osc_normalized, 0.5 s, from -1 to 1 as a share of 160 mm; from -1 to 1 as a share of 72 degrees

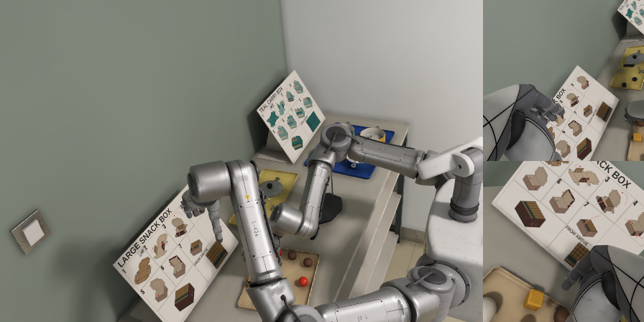R 615 158 894, 0 0 -100, 99 10 0, 38, tips 12 13 134, 16 88 136, 7 47 80, -10 43 71. L 603 352 1251, 0 -1 -100, -87 50 0, 104, tips 9 10 133, 25 -112 135, 6 -113 135, -11 -113 131. Base. Camera 36 987 1995, 47 -68 -56, -87 -47 -15

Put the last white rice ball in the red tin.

[-0.219, 0.450, -0.139, -0.003, 0.002, -0.015, 0.27, 0.000, 0.000, 0.000, 0.000, 0.000, 0.000, 0.000, 0.000, 0.000, 0.000, 0.000, 0.000, 0.000, 0.000, 0.000, 0.000, 0.000, 0.000, -1.00, 0.000, 0.000, 0.000, 0.000, 0.000, 0.000, 0.000, 0.000, 0.000, 0.000, 0.000, 0.000, 0.000, 0.000, 0.000]
